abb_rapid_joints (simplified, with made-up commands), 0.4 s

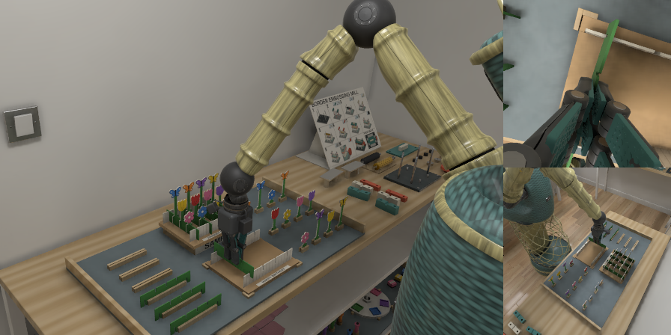R joints 135 10 22 114 -43 -33 58, 665 -103 82, 0 0 -100, -17 -99 0, 2. Torso joints 614. Base. Camera 53 749 833, 50 -75 -42, -82 -57 5
MoveAbsJ [135.1,9.8,21.7,113.8,-43.5,-32.5,57.7], v10, fine, tool0;
g_MoveTo 1.7;
Set_torso [614.3];
Set_base [0.0,0.0,0.0];

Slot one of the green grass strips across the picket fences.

MoveAbsJ [134.3,9.3,21.3,113.6,-43.7,-31.5,57.8], v30, fine, tool0;
g_MoveTo 0.0;
Set_base [-0.1,0.0,0.0];
